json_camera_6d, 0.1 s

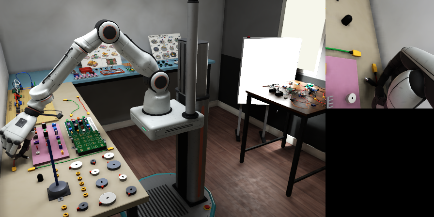R -639 213 1168, -32 85 41, -23 35 -91, 0, tips 25 56 155, 26 75 157, 10 62 95, -14 58 85, -30 58 77. Base. Camera 1516, -2 -92 -39
{"arm": {"position": [-0.639, 0.213, 1.168], "rotation": [0.918, 0.387, -0.088, -0.234, 0.348, -0.908], "gripper": 0.000, "thumb": [0.025, 0.056, 0.155], "index": [0.026, 0.075, 0.157], "middle": [0.010, 0.062, 0.095], "ring": [-0.014, 0.058, 0.085], "little": [-0.030, 0.058, 0.077]}, "base": [0.000, 0.000, 0.000]}

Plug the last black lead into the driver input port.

{"arm": {"position": [-0.640, 0.203, 1.164], "rotation": [0.918, 0.385, -0.091, -0.234, 0.342, -0.910], "gripper": 0.000, "thumb": [0.025, 0.065, 0.150], "index": [0.028, 0.066, 0.152], "middle": [0.010, 0.062, 0.091], "ring": [-0.015, 0.059, 0.081], "little": [-0.030, 0.059, 0.074]}, "base": [0.000, 0.000, 0.000]}
